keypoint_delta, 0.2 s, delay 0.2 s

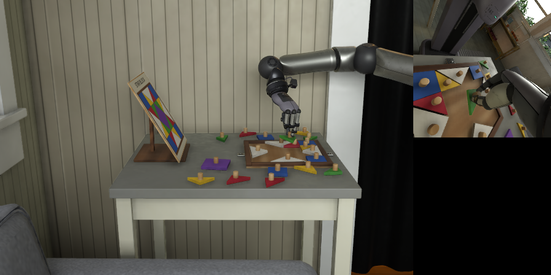R 233 337 1268, 0 100 0, 39 0 -92, 2, tips 13 29 105, 13 50 105, 6 38 53, -8 35 47. Base. Camera 406, -1 27 96, 100 2 0

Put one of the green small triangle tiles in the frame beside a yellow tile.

R520512527499501492505501506t501509497i502491497m500500500r500500500
